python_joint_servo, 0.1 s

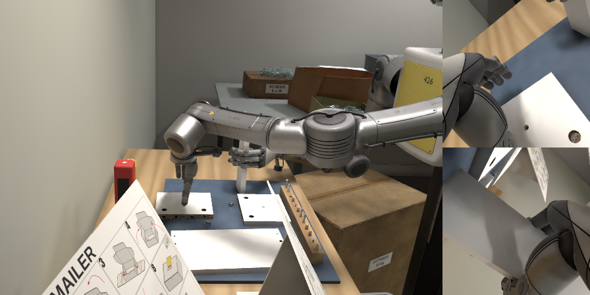R joints 0 18 -11 113 -129 19 59, 607 -142 127, 99 -16 4, 16 99 1, 23, tips 15 27 131, 24 73 133, 7 61 133, -11 70 129. L joints 76 20 -64 51 106 -64 -57, 750 -23 67, 0 -2 -100, 3 100 -2, 104, tips 7 24 126, 25 -127 125, 6 -128 126, -11 -129 122. Torso joints 683. Base. Camera 805 1023 590, -13 -93 -35, -99 12 6
right.servo_j([0.000, 0.316, -0.189, 1.976, -2.250, 0.335, 1.021])
right.gripper.move(0.023)
right.move_thumb(0.015, 0.027, 0.131)
right.move_index(0.024, 0.073, 0.133)
right.move_middle(0.007, 0.061, 0.133)
right.move_ring(-0.011, 0.070, 0.129)
left.servo_j([1.322, 0.349, -1.116, 0.883, 1.853, -1.120, -0.991])
left.gripper.move(0.104)
left.move_thumb(0.007, 0.024, 0.126)
left.move_index(0.025, -0.127, 0.125)
left.move_middle(0.006, -0.128, 0.126)
left.move_ring(-0.011, -0.129, 0.122)
torso.move(0.683)
base.move(0.000, 0.000, 0.000)

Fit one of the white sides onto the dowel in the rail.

right.servo_j([0.001, 0.322, -0.196, 1.972, -2.247, 0.326, 1.018])
right.gripper.move(0.008)
right.move_thumb(0.008, 0.066, 0.116)
right.move_index(0.023, 0.057, 0.129)
right.move_middle(0.006, 0.055, 0.131)
right.move_ring(-0.011, 0.064, 0.128)
left.servo_j([1.319, 0.339, -1.115, 0.864, 1.847, -1.117, -0.997])
left.move_thumb(0.006, 0.025, 0.126)
